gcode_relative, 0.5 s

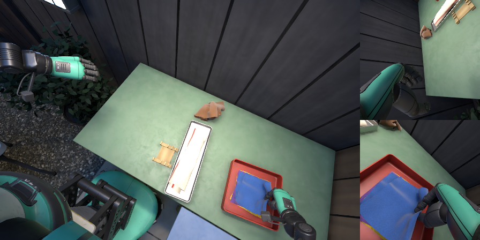R 418 -667 819, -1 1 -100, 99 11 -1, 0, tips 6 40 123, 18 47 124, 7 45 63, -10 43 56, -22 42 51. L 468 196 1029, 43 23 -87, -47 88 0, 52, tips 15 -13 125, 21 -80 125, 4 -81 125, -12 -81 122, -27 -82 109. Base. Camera 238 -305 1560, 41 15 -90, 45 -89 5

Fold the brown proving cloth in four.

T1 G91 G1 X1.4 Y-14.7 Z1.8 A0.0 B0.0 C-0.6 S34.1
T1 M100 (thumb) 0.0 -35.2 3.8
T1 M100 (index) -4.0 39.1 3.6
T1 M100 (middle) 0.0 -0.5 8.0
T1 M100 (ring) 0.2 -1.4 5.8
T1 M100 (little) -0.2 -1.9 5.2
T2 G91 G1 X0.0 Y0.0 Z0.0 A0.0 B0.0 C0.0 S52.2
